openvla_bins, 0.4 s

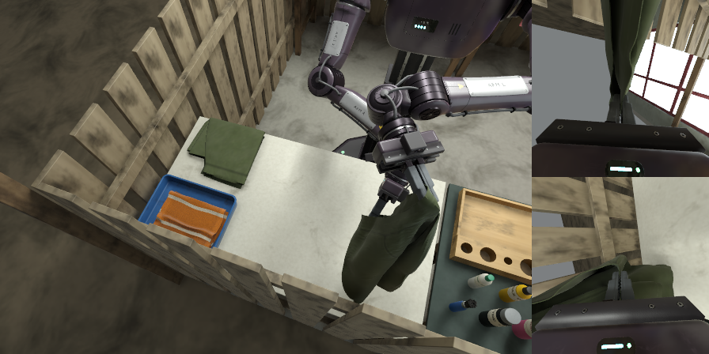R 291 113 892, -41 86 30, 36 -14 92, 3. L 286 38 573, 21 88 -43, 98 -21 4, 2. Base. Camera 1211, -9 -45 -89

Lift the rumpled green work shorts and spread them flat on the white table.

101 112 125 134 87 109 9 138 124 134 133 137 141 0 128 128 128
